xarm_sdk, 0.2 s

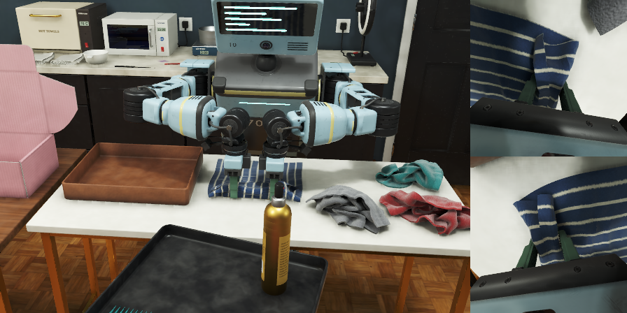R 507 -69 816, 1 1 -100, -100 1 -1, 39. L 509 44 816, 1 1 -100, 100 0 1, 39. Base. Camera 1674 38 1477, -90 -8 -43, -9 100 1
right.set_servo_cartesian([507.5, -68.8, 816.1, -179.2, 0.5, -90.7])
right.set_gripper_position(300)
left.set_servo_cartesian([508.8, 44.1, 815.8, 179.5, -0.4, 89.9])
left.set_gripper_position(301)
base.move(0.0, 0.0, 0.0)

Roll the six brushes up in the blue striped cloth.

right.set_servo_cartesian([503.3, -68.3, 814.9, -179.6, 0.4, -90.3])
right.set_gripper_position(248)
left.set_servo_cartesian([506.9, 43.9, 815.0, 179.7, -0.4, 90.2])
left.set_gripper_position(255)
base.move(0.3, 0.0, 0.0)
